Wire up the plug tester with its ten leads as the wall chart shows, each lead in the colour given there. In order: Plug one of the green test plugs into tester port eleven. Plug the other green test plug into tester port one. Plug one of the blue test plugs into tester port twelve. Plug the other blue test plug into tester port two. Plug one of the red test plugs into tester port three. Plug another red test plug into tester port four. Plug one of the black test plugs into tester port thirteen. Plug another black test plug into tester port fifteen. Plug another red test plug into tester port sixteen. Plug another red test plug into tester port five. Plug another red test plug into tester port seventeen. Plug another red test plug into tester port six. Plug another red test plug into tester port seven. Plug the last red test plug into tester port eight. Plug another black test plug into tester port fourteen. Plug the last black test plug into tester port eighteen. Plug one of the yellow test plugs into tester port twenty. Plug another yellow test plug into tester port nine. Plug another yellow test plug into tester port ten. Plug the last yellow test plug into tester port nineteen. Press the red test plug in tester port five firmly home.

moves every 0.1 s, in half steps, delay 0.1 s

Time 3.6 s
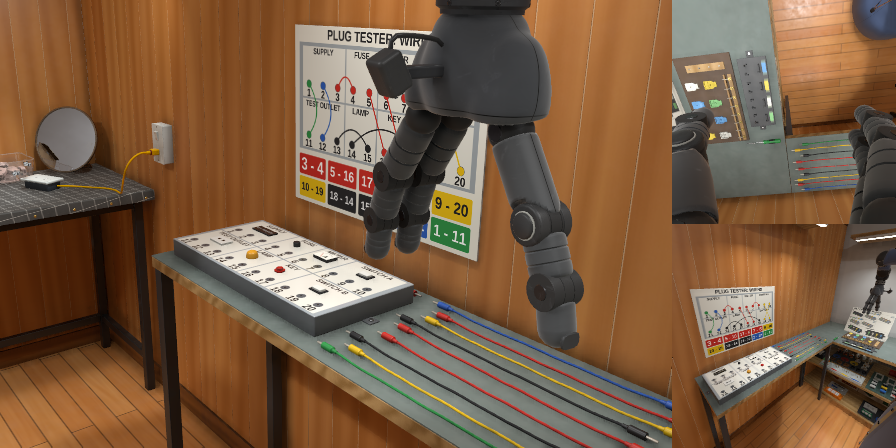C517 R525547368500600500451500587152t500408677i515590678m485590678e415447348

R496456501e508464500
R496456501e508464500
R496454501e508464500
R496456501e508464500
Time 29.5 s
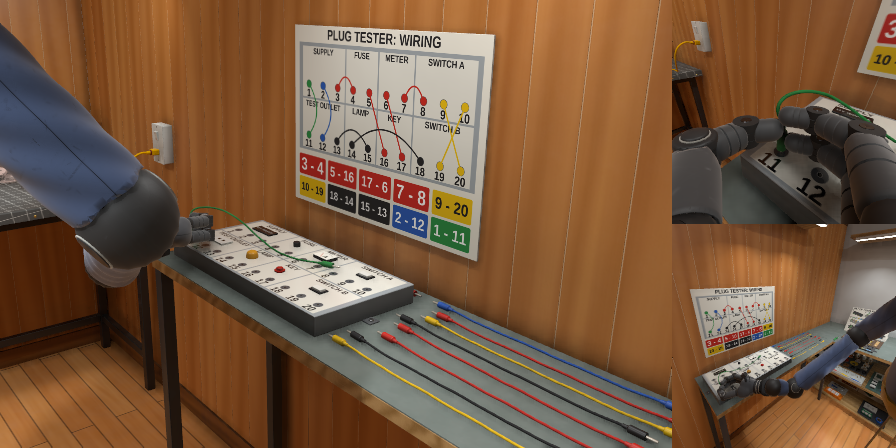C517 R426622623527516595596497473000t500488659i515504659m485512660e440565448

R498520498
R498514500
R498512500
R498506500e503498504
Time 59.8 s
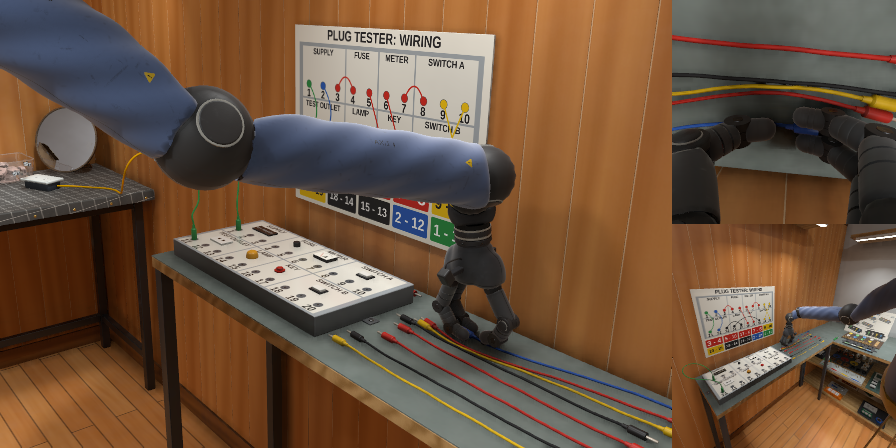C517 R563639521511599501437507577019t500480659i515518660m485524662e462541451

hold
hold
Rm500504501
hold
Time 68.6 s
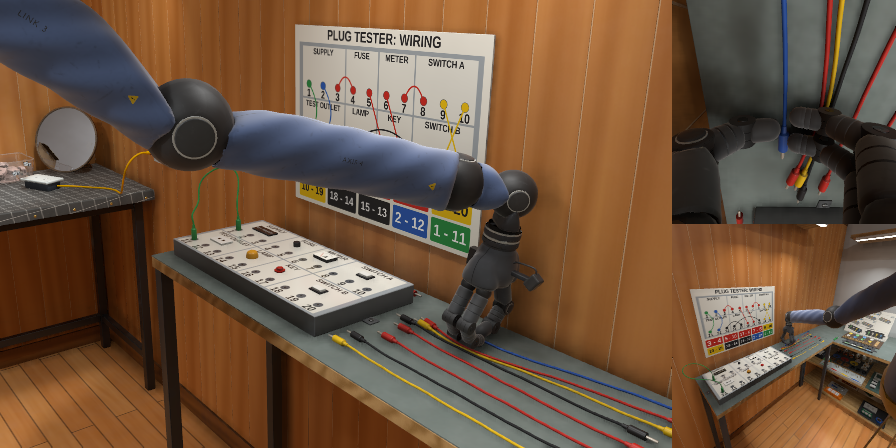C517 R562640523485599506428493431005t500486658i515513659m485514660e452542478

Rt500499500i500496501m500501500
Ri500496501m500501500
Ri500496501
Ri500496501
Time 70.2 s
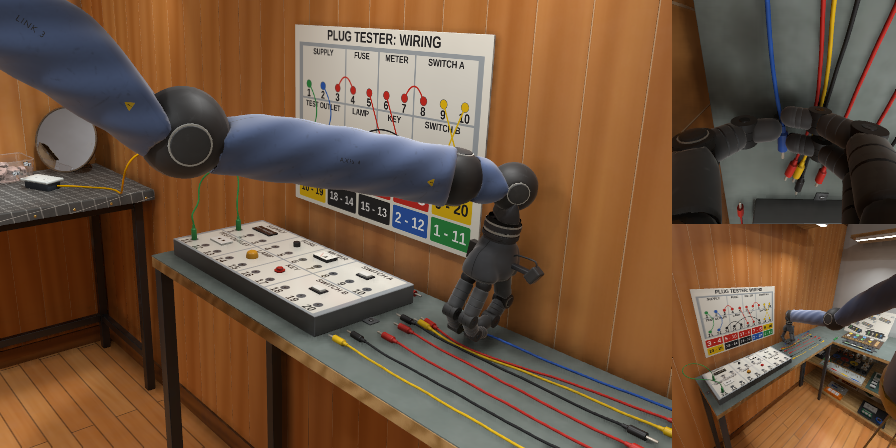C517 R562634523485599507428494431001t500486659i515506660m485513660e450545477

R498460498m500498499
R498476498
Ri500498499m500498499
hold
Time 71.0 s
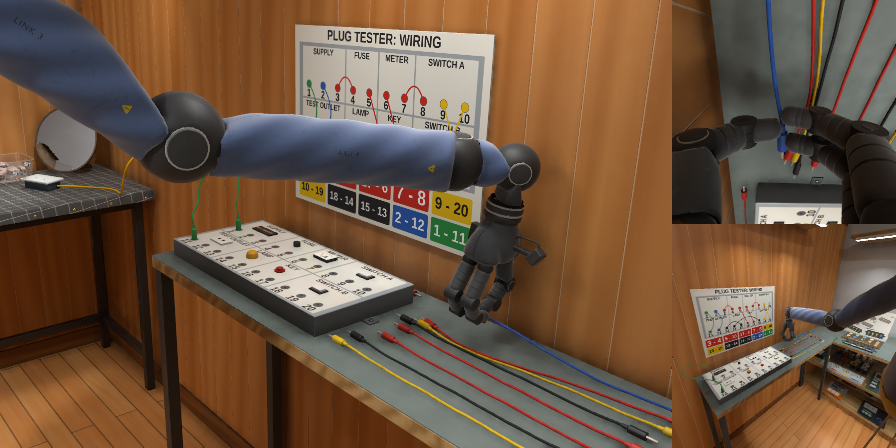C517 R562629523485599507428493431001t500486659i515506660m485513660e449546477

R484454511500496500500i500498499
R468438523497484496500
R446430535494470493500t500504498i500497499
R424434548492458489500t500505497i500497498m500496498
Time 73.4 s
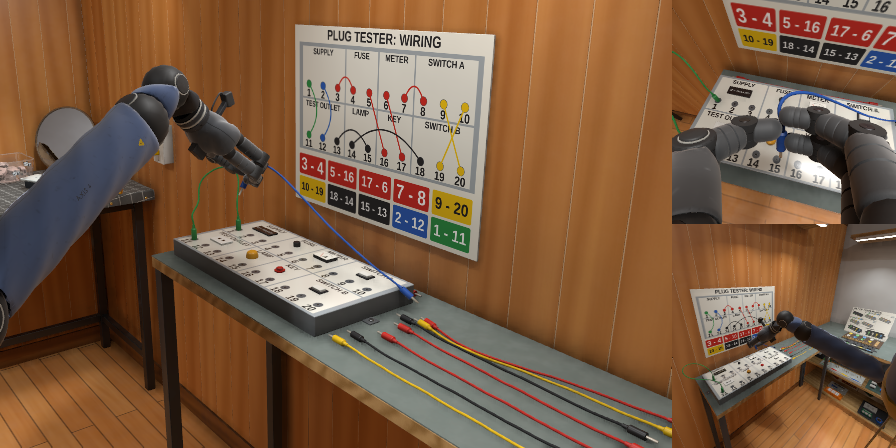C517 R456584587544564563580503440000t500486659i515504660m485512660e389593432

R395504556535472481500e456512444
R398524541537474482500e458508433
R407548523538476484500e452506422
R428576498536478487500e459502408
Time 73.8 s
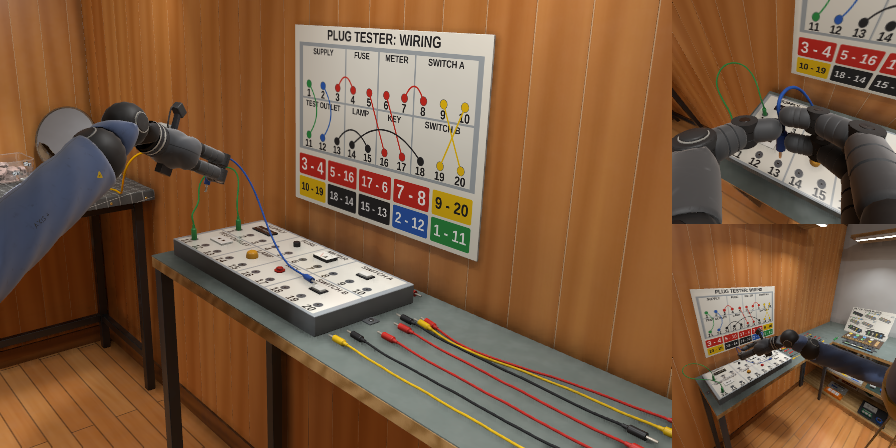C517 R434590597536538585591505459000t500486659i515504660m485511660e379595420

R452598483536480489500e474496411
R479612496534480489500
R496608521533484489500
R510582551521490494500
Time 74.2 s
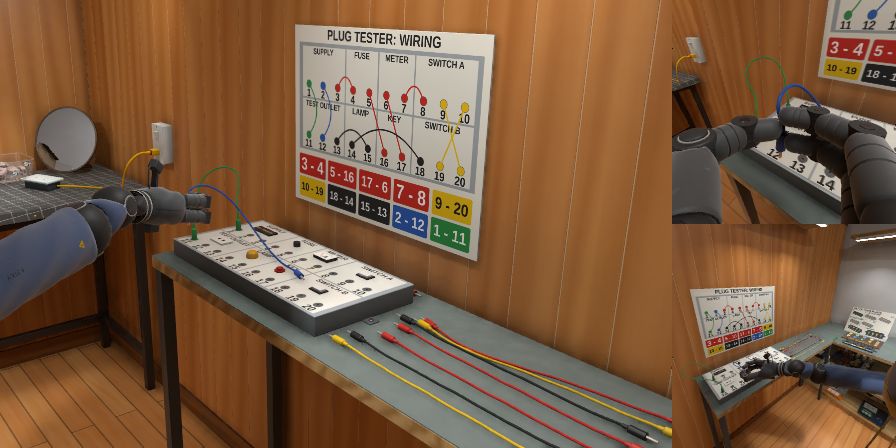C517 R430608598528518594595506470000t500486659i515504660m485511660e376594410

R516550568510496498500
R517520566
R509508547
R505500524e518498521
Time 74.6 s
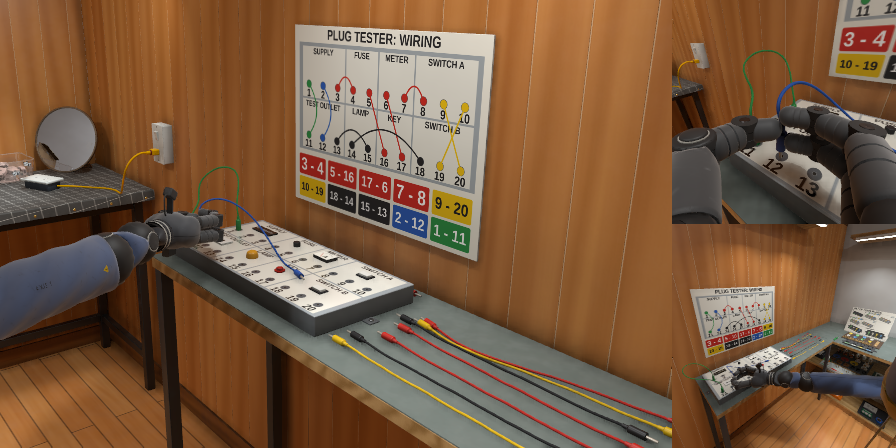C517 R433615610527513595596507472000t500486659i515504660m485511660e378595423

Rt500507496i500497498m500495498e513498505
Rt500505497i500498499m500497499
Rt500504497
Ri500498499
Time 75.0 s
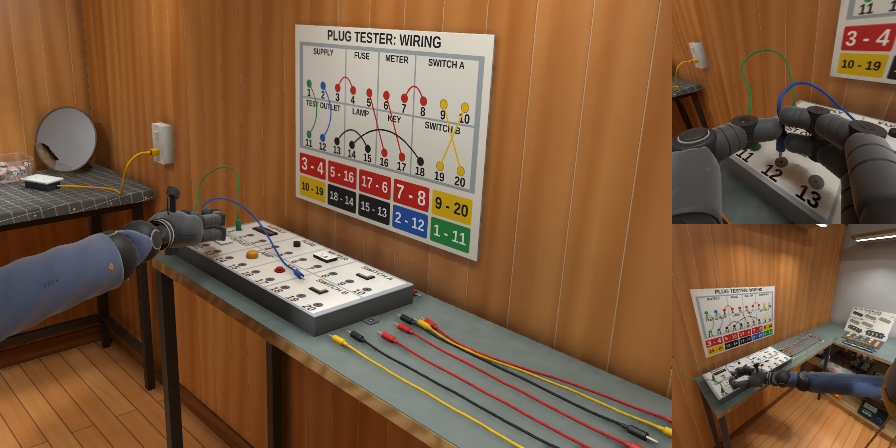C517 R433616611527513595596507472000t500486660i515505660m485511660e379595423

hold
R498498502
R500500502
hold
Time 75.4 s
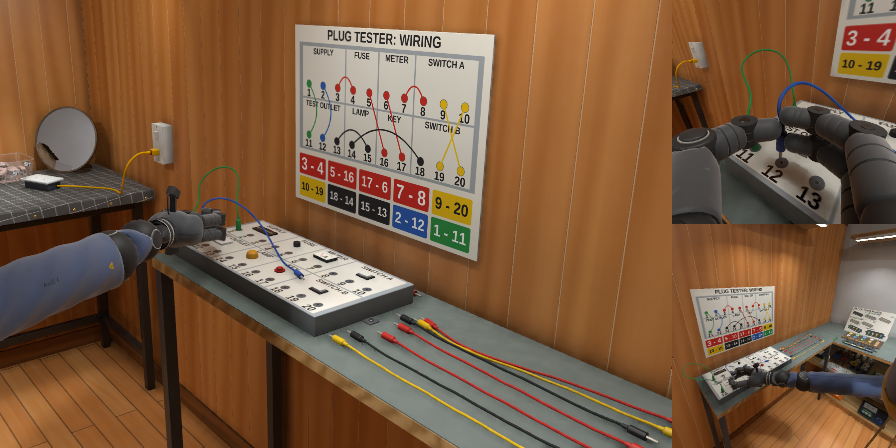C517 R433616611527513595596507472000t500486659i515505660m485511660e379595424

hold
hold
R496500501499498496500
R495502503497498495500
R495504503497500495500
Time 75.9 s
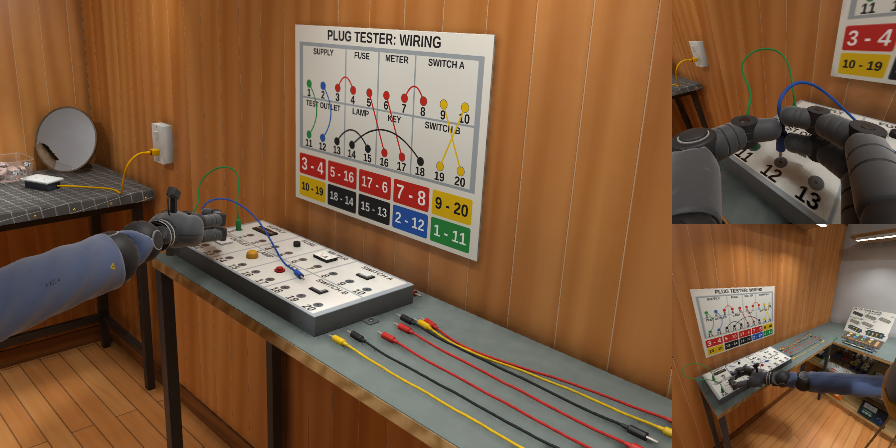C517 R433616611526514596596504473000t500486659i515505660m485511660e380595423

R495504503497500495500
R494504501496500493500
R496504503496500493500
R497506505
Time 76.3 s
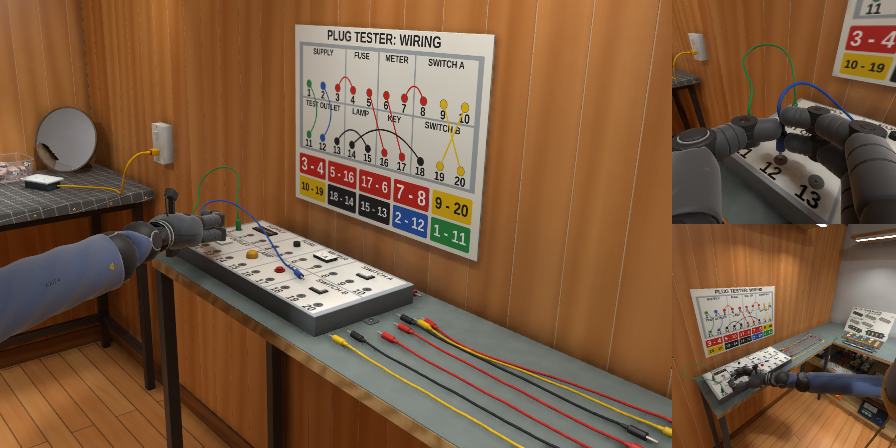C517 R433618612527515595596499473000t500486659i515505660m485511660e380595424

R499506506
R499506504
R499504504
R496504503
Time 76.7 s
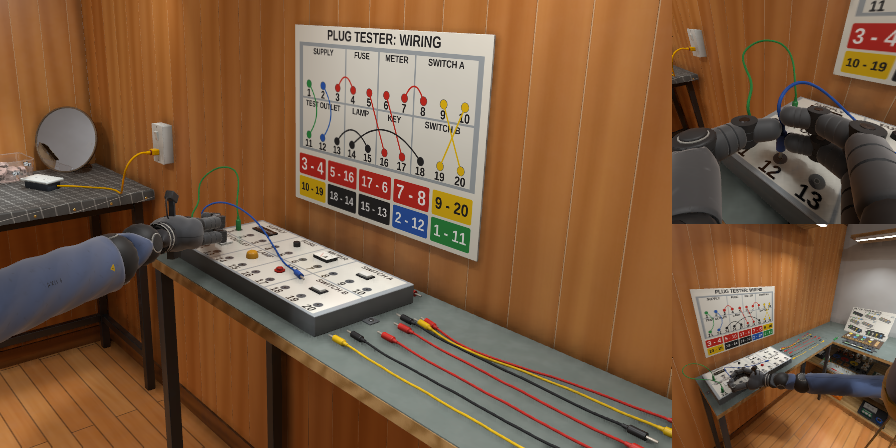C517 R433619613527515595596499473000t500486659i515505660m485511660e380595425

R496504503
R498506500
R498506500
hold
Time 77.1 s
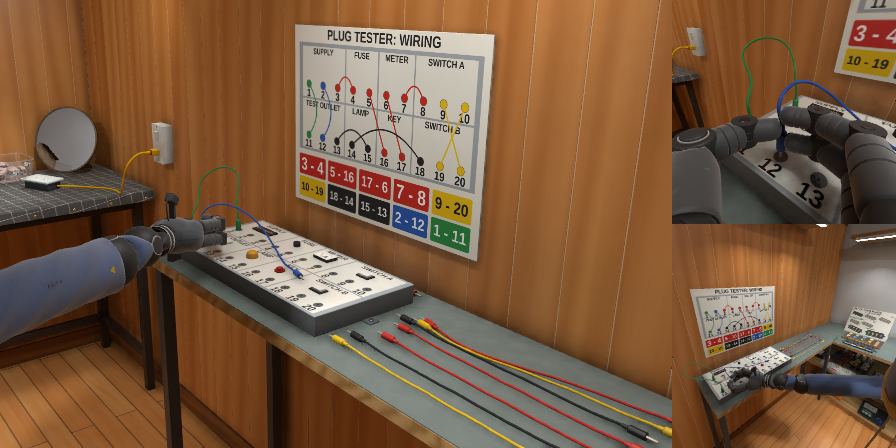C517 R433620613527515595596499473000t500486659i515505660m485511660e380595425

R498502500498500500500
R498500500t500505497
Rt500506497i500497498m500496498
Ri500496498
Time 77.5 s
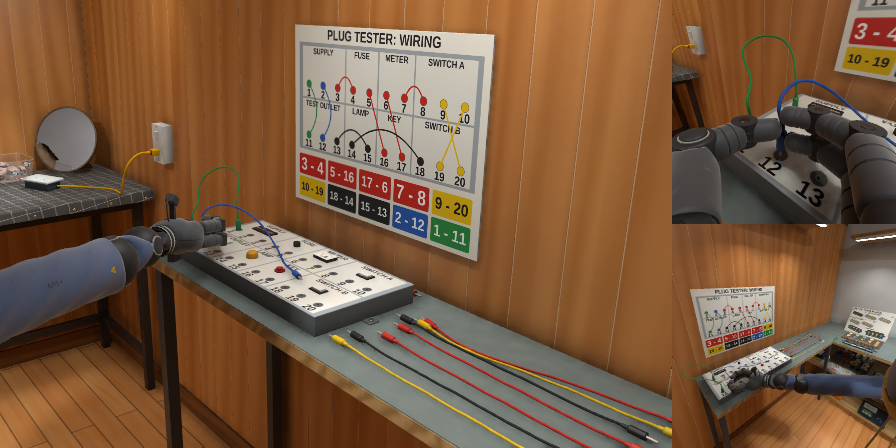C517 R433621613527515595596499473000t500486659i515505660m485512660e380595425

Ri500497498
Rt500507496i500496497m500495498
R498504500t500510494i500493496m500493496
R498508500t500512493i500492495m500491496
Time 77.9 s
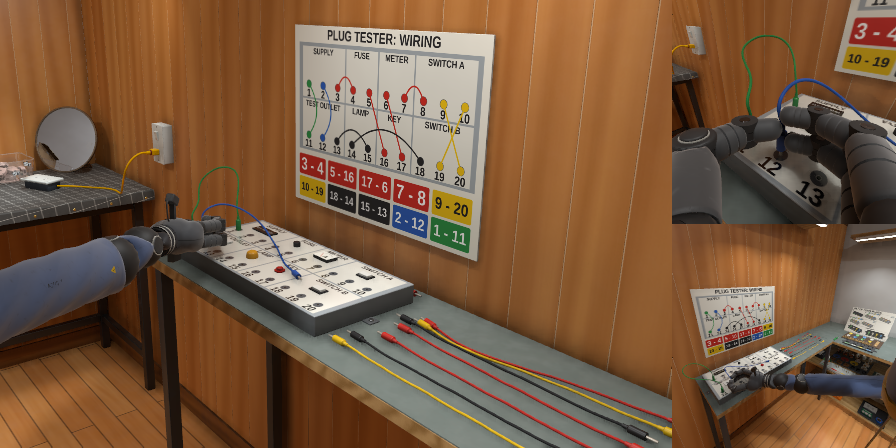C517 R433621613527515595596499473000t500487659i515505660m485512660e380595425

R496512501t500512492i500492495m500490495
R496514501i500492495
R498512500
R498514500
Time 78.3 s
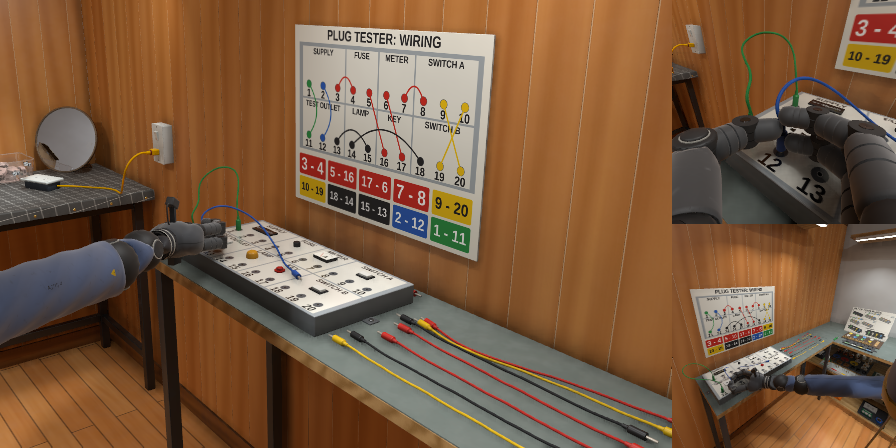C517 R433622613527515595596499473000t500487659i515504660m485512660e380595426

R496516501
R496518499
hold
R498508498
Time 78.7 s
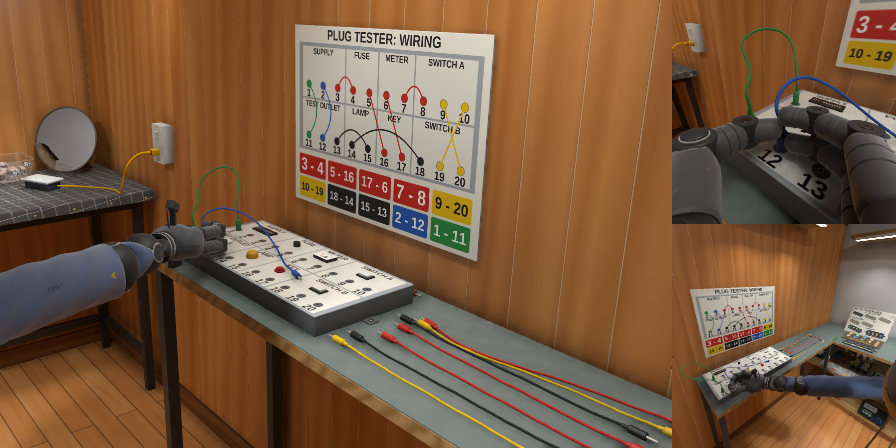C517 R433624613527515595596499473000t500487660i515503660m485512660e380595426

R498502498
R498496498
hold
hold
Rt500511493i500494496m500491496
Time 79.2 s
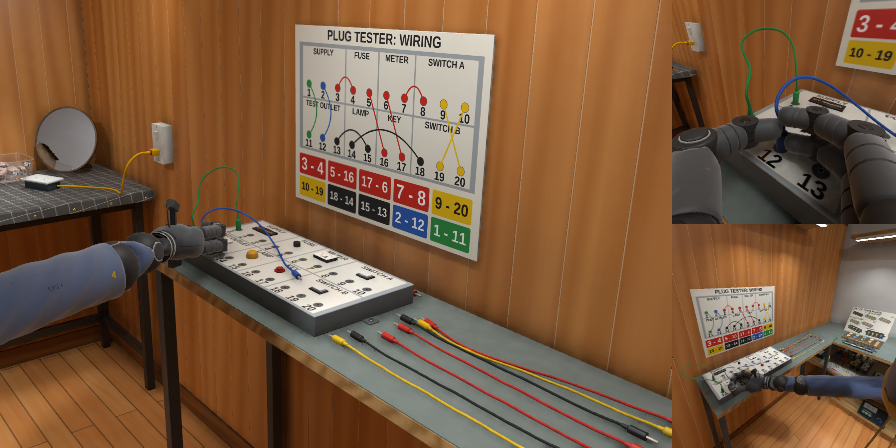C517 R433624613527516595596499473000t500487660i515503660m485512660e380595426

hold
R496496501t500512492i500492495m500490495
hold
Ri500493495
Rt500507494i500498497m500494497
Rt500500498i500507500m500501499
Rt500495499i500513500m500505500
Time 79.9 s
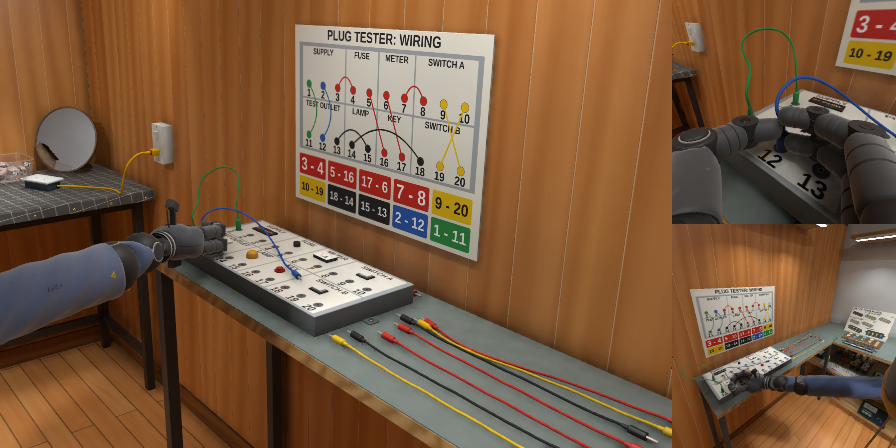C517 R433624613527516595596499473000t500486659i515506659m485512660e379595426

Rt500494500i500512501m500506501
Rt500495500m500505501
Rt500498500m500502500
Ri500501500
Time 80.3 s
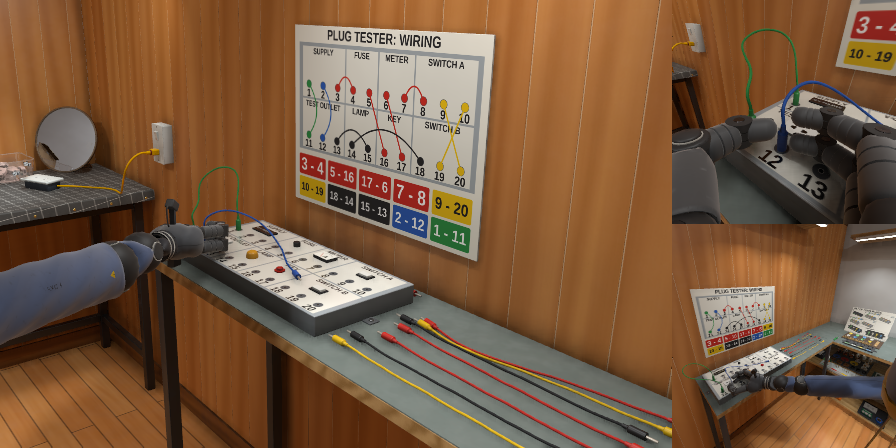C517 R433623613527515595596499473014t500481659i515517660m485517660e379595426

R498498500t500501500
R498496498
R497494495
R494492491
R493488485
R492482479
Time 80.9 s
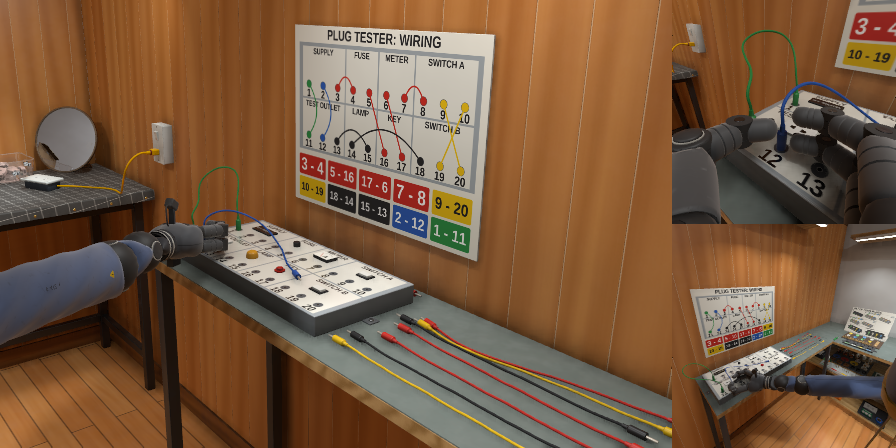C517 R432622611527516595596499473013t500482659i515517660m485517660e379595424

R490474469
R487464456e504496448
R490456441498496500500
R513448432492488502500
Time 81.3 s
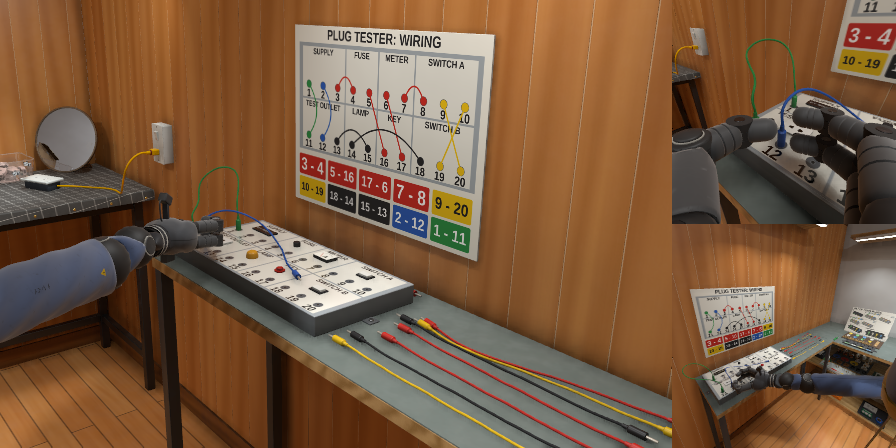C517 R431617603527516595596499473013t500482659i515517660m485517660e380594413

R538446433482478502500
R558450443474470503500
R567460456466464503500
R566468464462466502500e659430499
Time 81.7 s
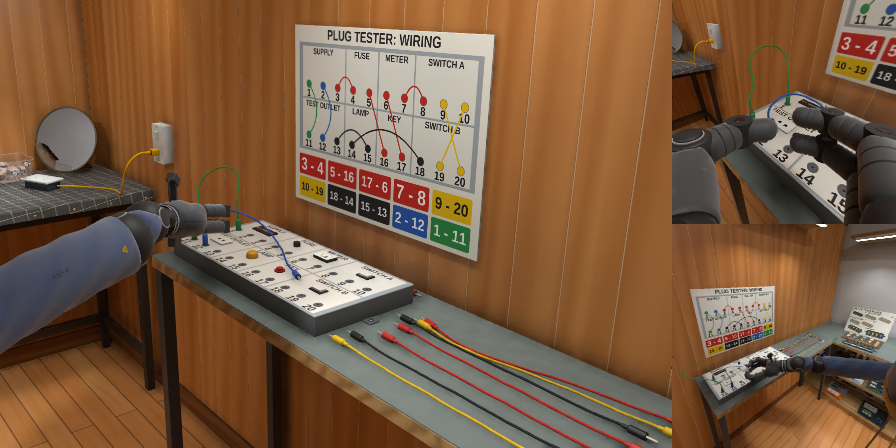C517 R439607590512530595599498488013t500482659i515517660m485517660e405585402

R561472469461470500500
R552476473461472498500
R552478473458474494500
R554482473456474495500
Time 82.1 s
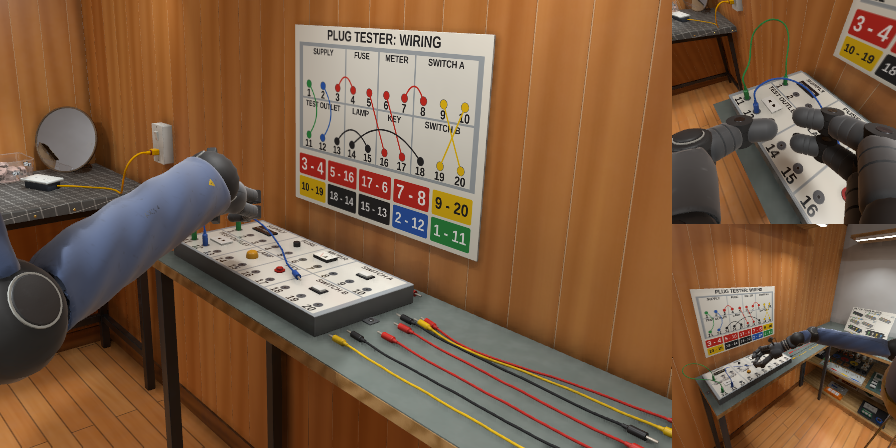C517 R451603583495554584600496509013t500482659i515518660m485517660e431571406

R556484474454476493500
R558486474451478489500
R556490474451480488500
R556492472448482486500
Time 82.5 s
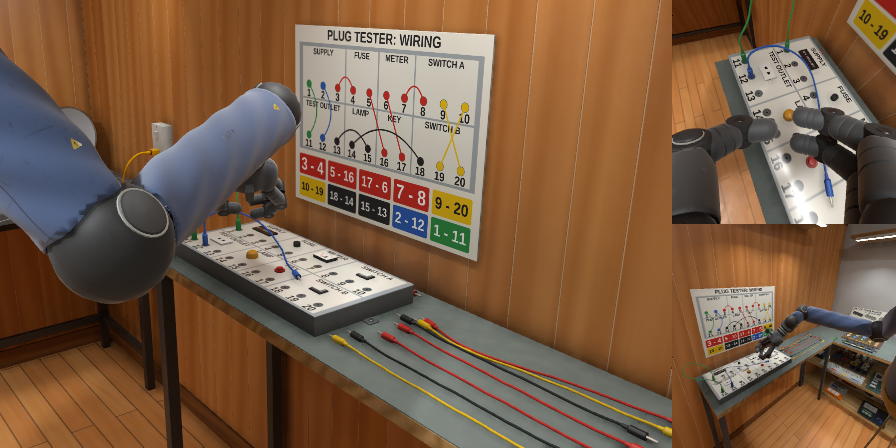C517 R463601577488577563597495525013t500482659i515518660m485517660e453553420

R554496473448484484500
R550496476452488483500e574402601
R543500481458490484500e572392583
R537500482462492485500e570382572
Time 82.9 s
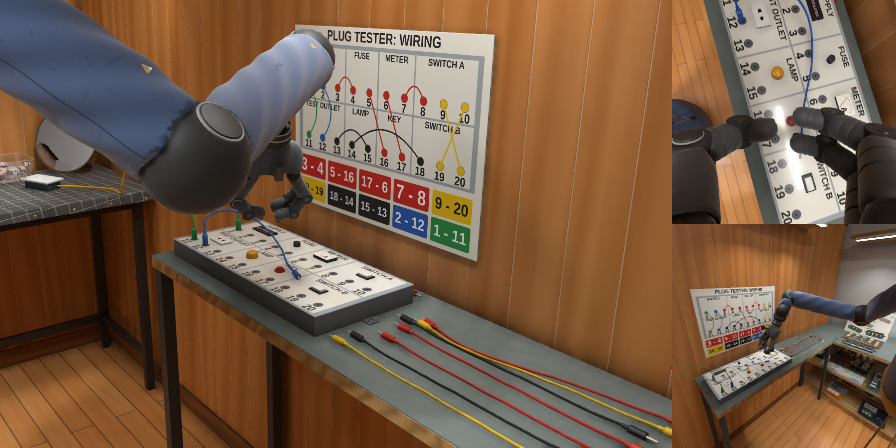C517 R474601570492594534593494536013t500482659i515518660m485517660e468534437

R539504480467494486500e562382565
R542512477471496487500e546400558
R540524478475496489500e528426549
R524532485e517452531
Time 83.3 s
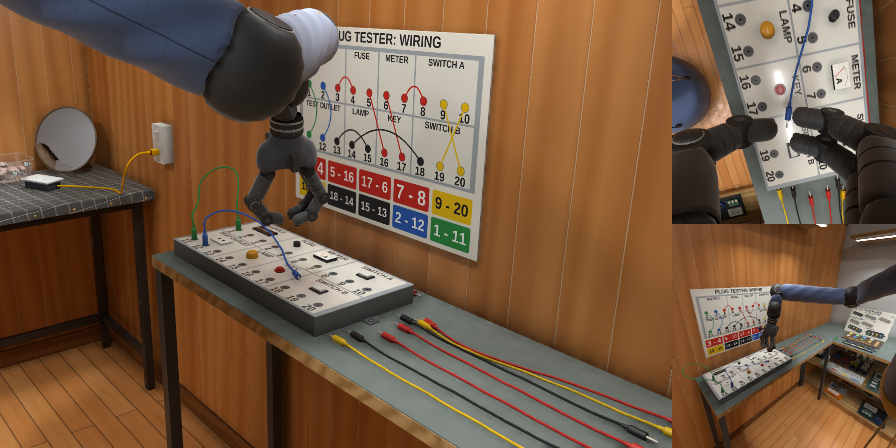C517 R483604565501599513591494541013t500482659i515518660m485517660e478514448

R509530494e509472514
R500516498e505488505
R498502500
hold
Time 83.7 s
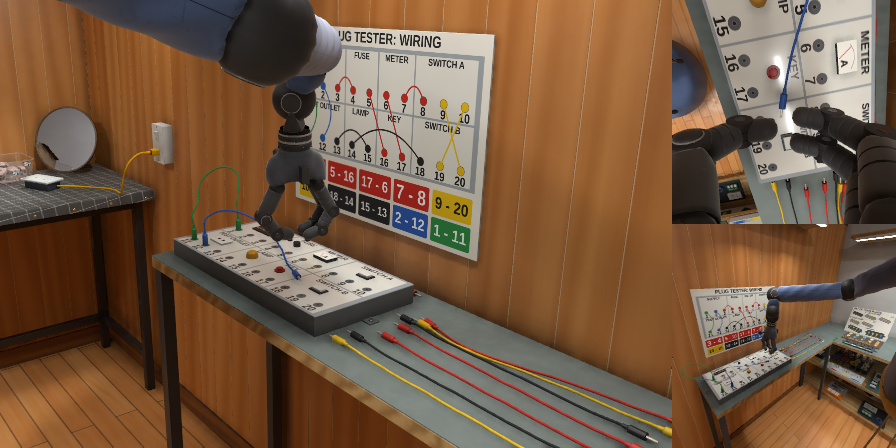C517 R486609564502600509591494542013t500482659i515518660m485517660e480510449

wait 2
R496498501
hold
R496496499
hold
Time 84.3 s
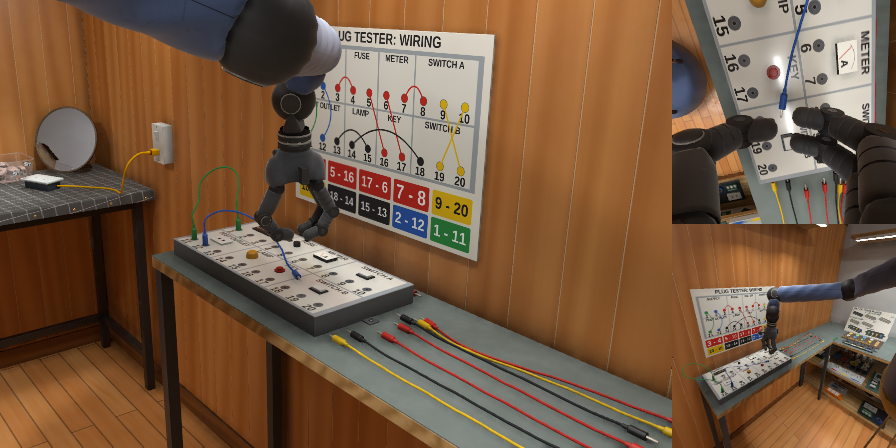C517 R486609564502600509591494542013t500482659i515518660m485517660e480510449

hold
R495508507495502497500e499494525
R494520511489504496500e497486547
R492534520484508493500e493480577
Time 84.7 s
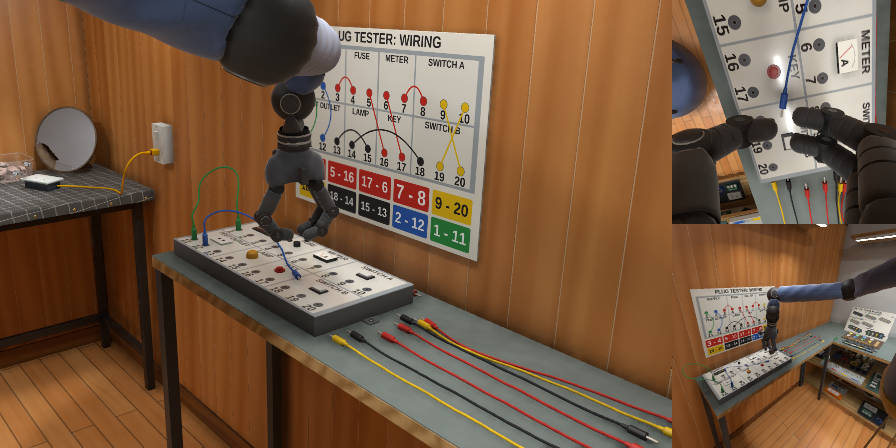C517 R486611565504600506591494541013t500482659i515518660m485517660e480509454

R490546522480510490500e485478597
R489554525477510488500e480470612
R488556523480508490500e475468611
R493548516486506491500e478474584
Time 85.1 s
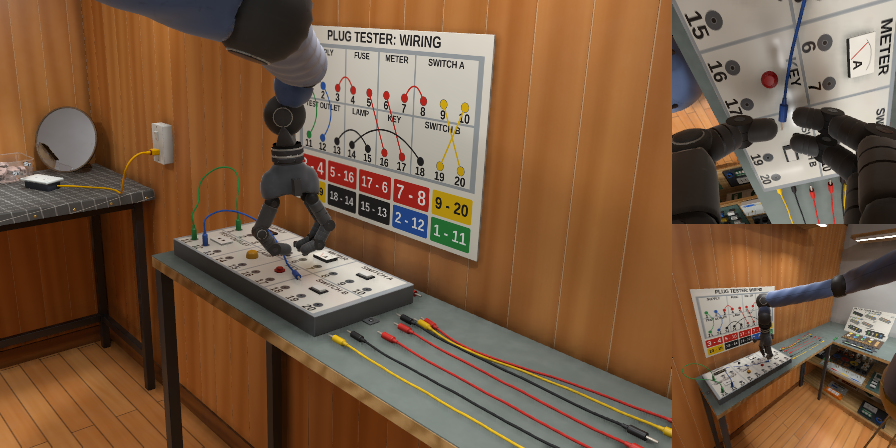C517 R484621569510599493593494536013t500482659i515518660m485517660e476503475

R497538507493504495500e484482554
R504524501e491492528
R511512504
R512502510
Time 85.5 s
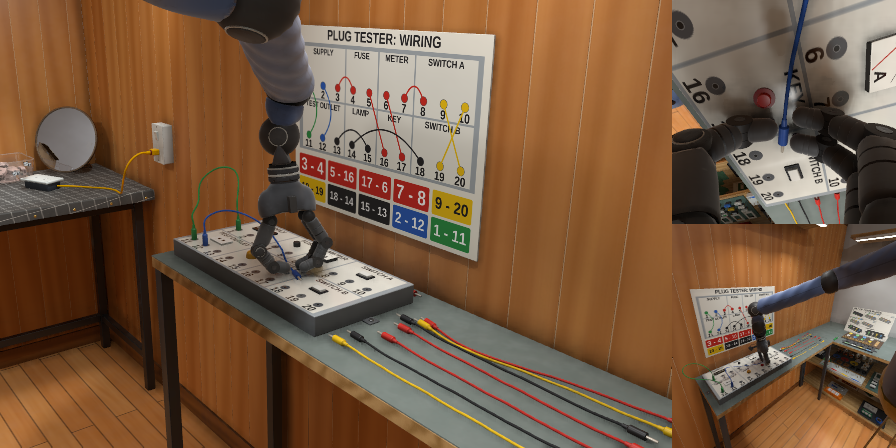C517 R485629570512598487594493534013t500482659i515518660m485517660e474500482

R509498516
R505498513
Ri500500501
hold
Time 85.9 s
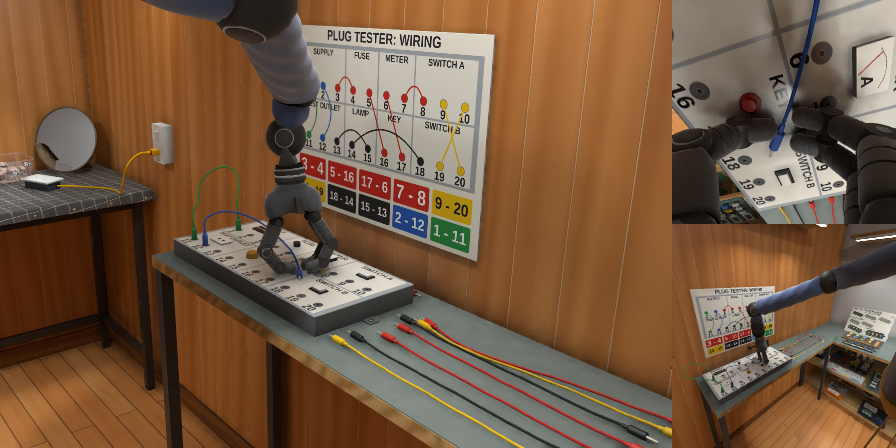C517 R487629572512599488594493534013t500482659i515517660m485517660e473501484

hold
hold
R498500500i500501501
R498502500
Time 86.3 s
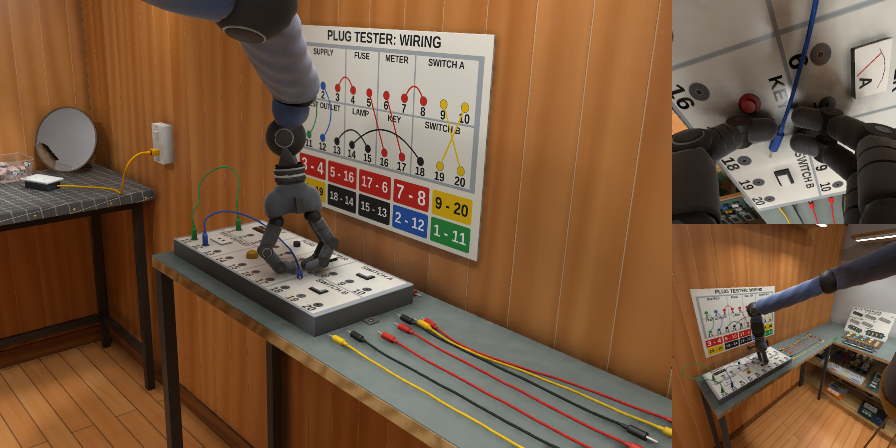C517 R487629572512599488594493534013t500482659i515516660m485517660e473501484

hold
hold
R493500497
R491500496t500499500i500502502
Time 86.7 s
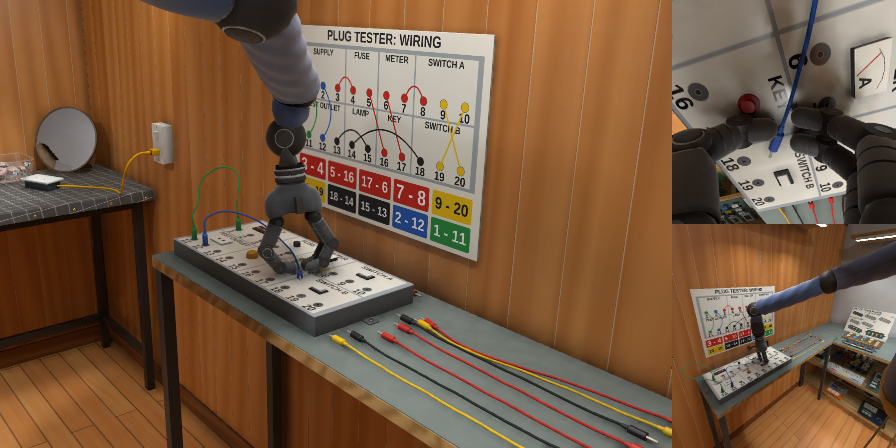C517 R487629572512599488594493534013t500482659i515517660m485517660e473501484

R491500496
hold
hold
hold
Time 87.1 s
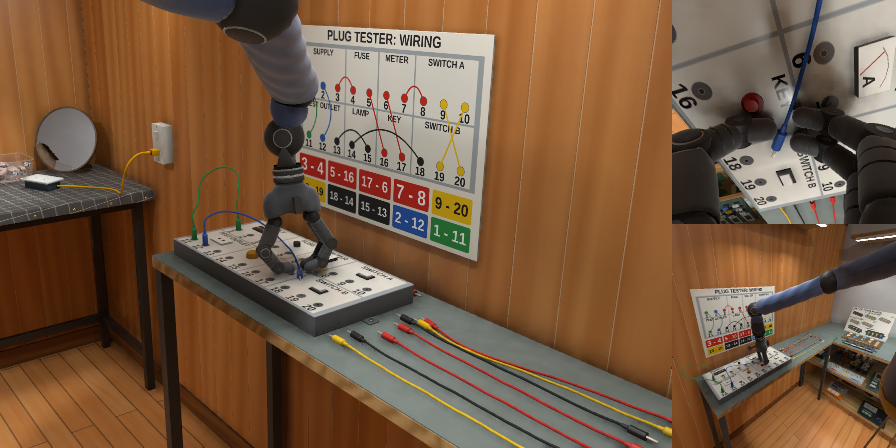C517 R487629572512599488594492534014t500481659i515517660m485517660e474501483

Rt500505500i500495500m500495500
hold
Rt500505500i500495500m500495500
Rt500504500i500496501m500495500
Rt500499500i500496501m500498500
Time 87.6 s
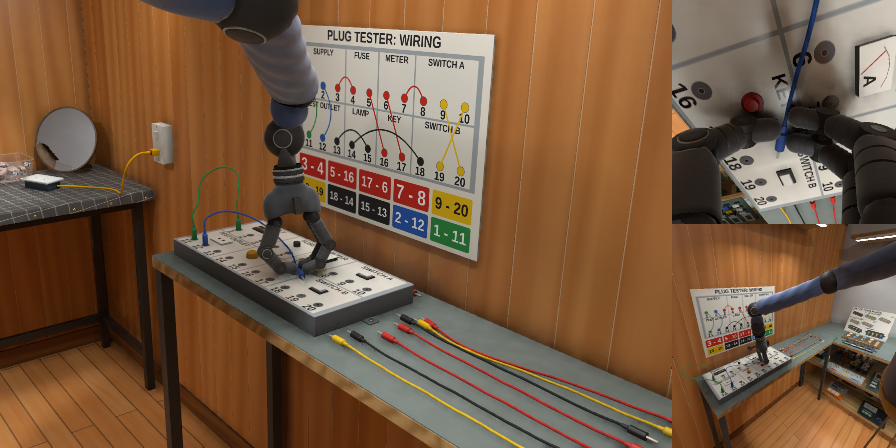C517 R487629572512599488594493534003t500486659i515512660m485512661e474501483

Ri500496501m500500499
Ri500495500m500501499
Ri500496501m500501500
Ri500496501
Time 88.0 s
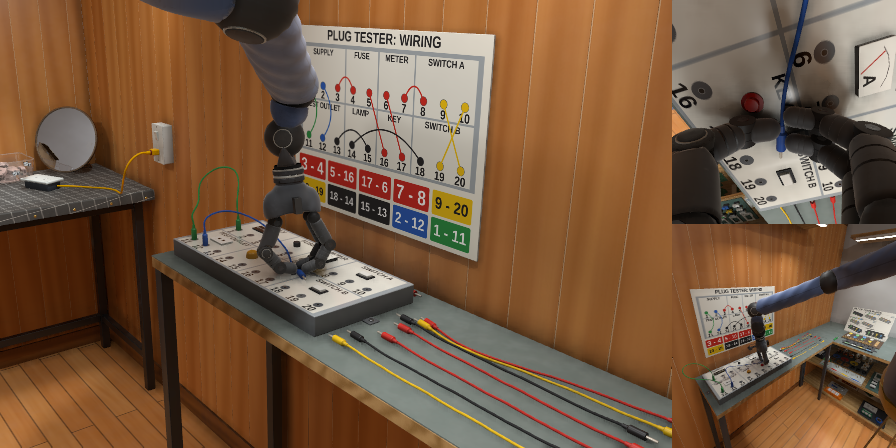C517 R487629572512599488594493534003t500485659i515507659m485513660e474501483

Ri500496501
Rt500502499i500501500m500499500
Rt500504498i500500499m500498499
Ri500499499m500497498
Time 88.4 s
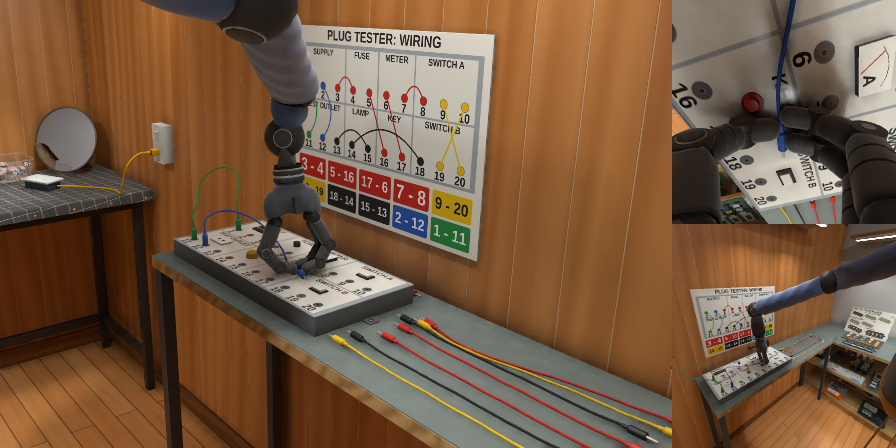C517 R487629572512599488594493534001t500485658i515506659m485513660e474501483

Rm500497499
R496494501
R496486501
R496472501i500499500m500498499
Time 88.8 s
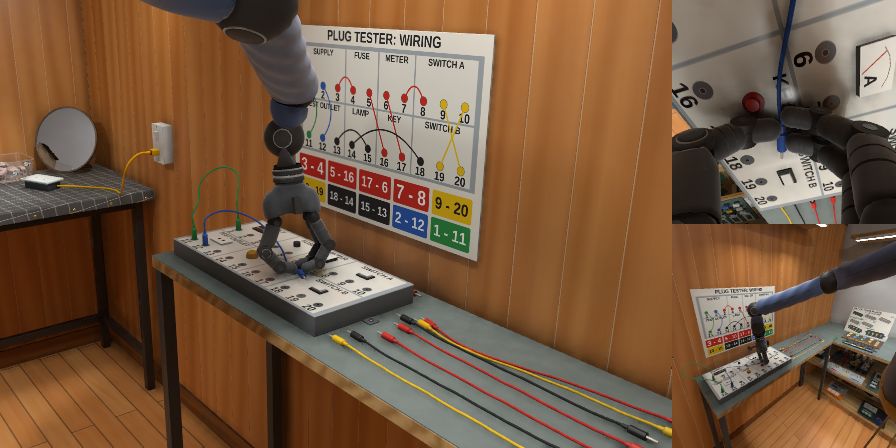C517 R486628572512599488594493534001t500486658i515506659m485512660e474500483

R498458500t500502499
R498452500
R496456501e507468505
R498470500e505468513
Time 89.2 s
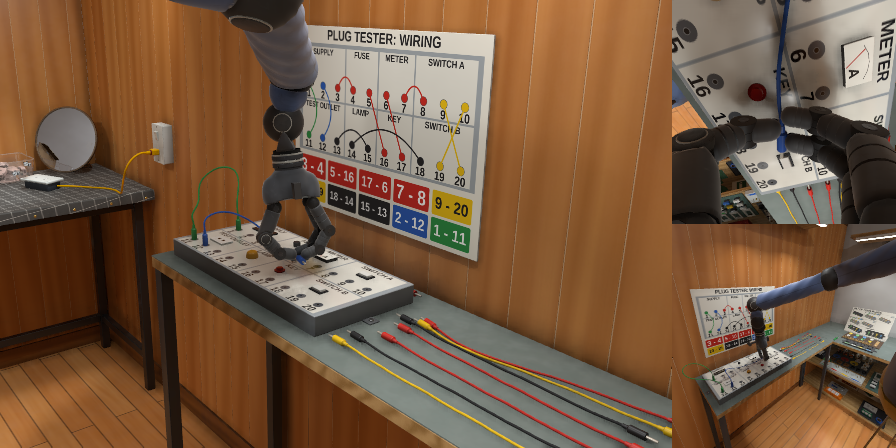C517 R486619572512599488594492534001t500486659i515506660m485512660e476495482

R498484500
hold
R498496500
hold
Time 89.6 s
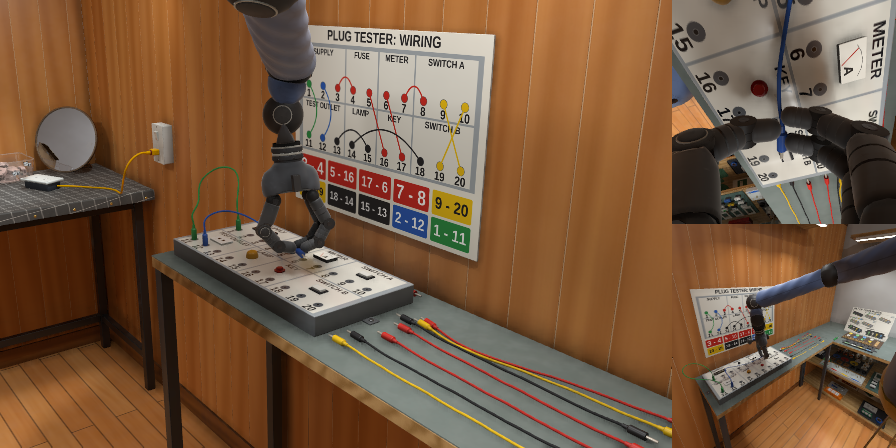C517 R486618572512599488594493534001t500486659i515506660m485512660e477492482

hold
hold
hold
R498510500
R498524500
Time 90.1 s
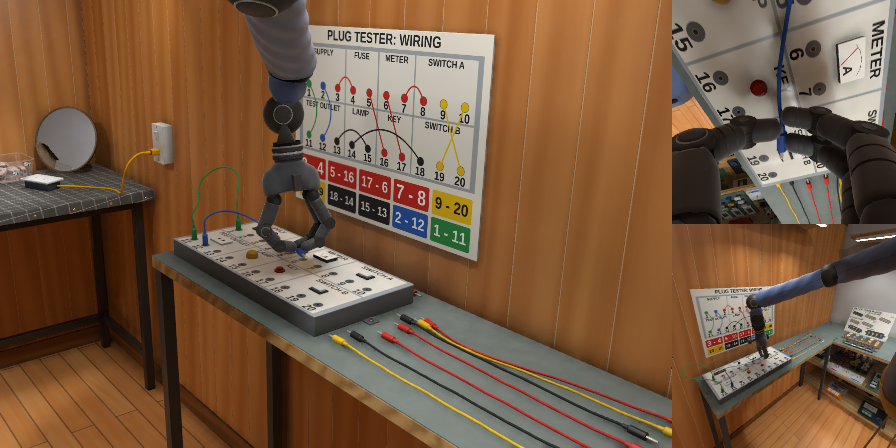C517 R486619572512599488594493534001t500486659i515506660m485512660e476493482

R498536500
R496540501502500498500
R496536499
R496526501
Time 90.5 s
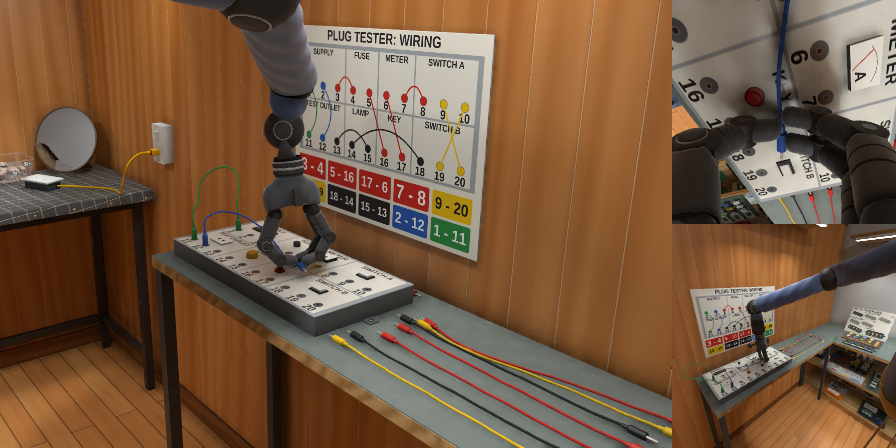C517 R487627572513598488594492534001t500486659i515506660m485512660e474498483

R498512500
hold
hold
hold
Rt500501499i500502500m500500499
